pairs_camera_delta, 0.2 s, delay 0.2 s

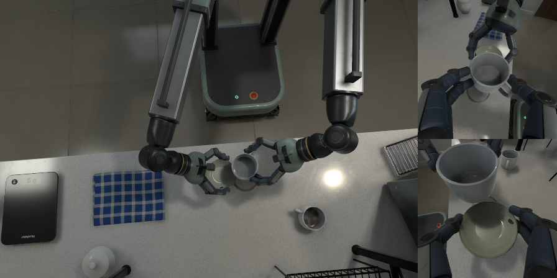R 46 107 855, 75 24 62, -9 96 -26, 78, tips 0 -50 145, 12 46 147, -12 44 147. L 125 75 799, -73 30 61, -25 -95 17, 60, tips 0 43 145, 12 -37 146, -12 -31 146. Camera 949, 0 -24 -97

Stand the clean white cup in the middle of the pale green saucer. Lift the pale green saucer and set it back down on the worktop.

R: position x=+0 y=+0 z=-1 rotation rx=+0.1 ry=+4.9 rz=-1.2 grip=-15 thumb thumb_x=+0 thumb_y=+9 thumb_z=+0 index index_x=+0 index_y=-7 index_z=+0 middle middle_x=+0 middle_y=-8 middle_z=+0 | L: position x=-49 y=+15 z=+5 rotation rx=-0.6 ry=-5.0 rz=+1.3 grip=-14 thumb thumb_x=+0 thumb_y=-9 thumb_z=-1 index index_x=+0 index_y=+10 index_z=-2 middle middle_x=+0 middle_y=+6 middle_z=-1
